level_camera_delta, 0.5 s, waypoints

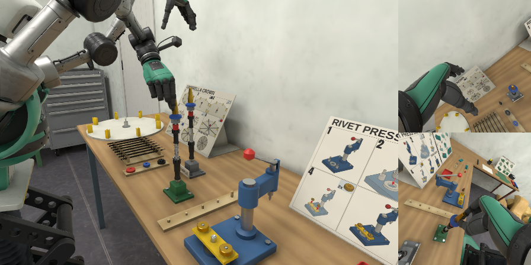R -84 166 739, 16 99 5, 40 -2 -92, 0, tips 18 37 123, 16 55 124, 7 45 62, -10 43 56, -22 42 51. L -72 -68 1010, 0 100 0, -90 0 -44, 96, tips 15 12 123, 21 -106 124, 4 -106 125, -13 -107 122, -28 -104 102. Base. Camera 468, 0 32 95, 100 1 0

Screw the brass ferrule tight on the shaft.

R508499503501500500500t501531484i507468482m500499501r500500500l501500500 L503502501500500500500 B500500500
